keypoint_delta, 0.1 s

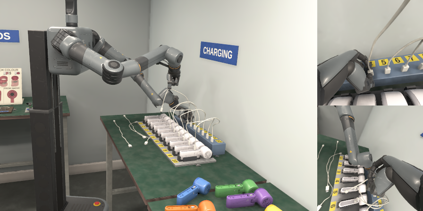R 78 330 1620, -8 100 -1, 22 3 98, 0, tips 17 39 108, 24 50 109, 6 45 63, -14 43 56. L 205 560 1726, 23 90 -38, -83 -2 -56, 0, tips 17 -34 107, 24 -53 109, 6 -45 63, -14 -42 56. Base. Camera 627, 1 25 97, 100 -5 0

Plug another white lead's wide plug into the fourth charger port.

R502500500498501495500501504t503517490i499484488m500500500r500499501 L501504499498501500498501500t503485493i499515490m500500500r500500500 B500500500
